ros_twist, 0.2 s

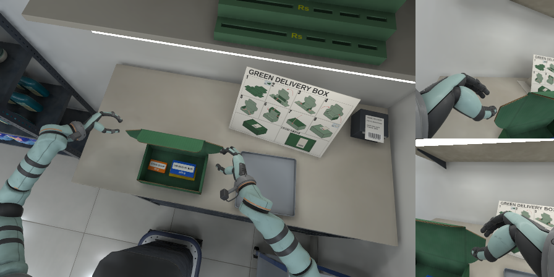R 526 -203 1097, 25 68 -69, 97 -16 20, 34, tips 13 16 104, 17 62 105, 4 62 105. L 588 186 1059, 7 -81 -58, -99 -11 4, 28, tips 13 -21 104, 18 -61 105, 4 -63 105. Base. Camera 314 -193 1861, 34 6 -94, 19 -98 1

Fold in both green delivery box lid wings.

right_twist: {linear: {x: 0.145, y: -0.116, z: -0.099}, angular: {x: 0.55, y: 0.67, z: 0.18}}
right_gripper: {position: 0.034}
right_thumb: {thumb_x: 0.000, thumb_y: 0.000, thumb_z: 0.000}
right_index: {index_x: 0.000, index_y: 0.000, index_z: 0.000}
right_middle: {middle_x: 0.000, middle_y: 0.000, middle_z: 0.000}
left_twist: {linear: {x: 0.004, y: 0.001, z: -0.001}, angular: {x: 0.00, y: 0.00, z: 0.00}}
left_gripper: {position: 0.033}
left_thumb: {thumb_x: 0.000, thumb_y: 0.000, thumb_z: 0.000}
left_index: {index_x: 0.000, index_y: 0.000, index_z: 0.000}
left_middle: {middle_x: 0.000, middle_y: 0.000, middle_z: 0.000}
cmd_vel: {linear: {x: 0.000, y: 0.000}, angular: {z: 0.00}}
